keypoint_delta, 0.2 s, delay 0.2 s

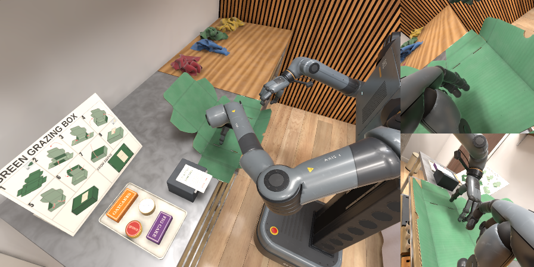R 308 638 752, -29 95 -13, -86 -31 -40, 29, tips 17 15 108, 27 78 109, 6 44 75, -13 40 67. L 109 708 632, 0 100 0, -36 0 -93, 88, tips 17 5 123, 28 -99 124, 6 -99 125, -17 -99 121. Base. Camera 1555, 0 75 67, 100 1 0

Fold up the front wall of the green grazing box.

R507547436491499497485490495t500500500i500500500m500500500r500500500 L505545497504499503498499496t500500500i500500500m500500499r500501500 B500500500
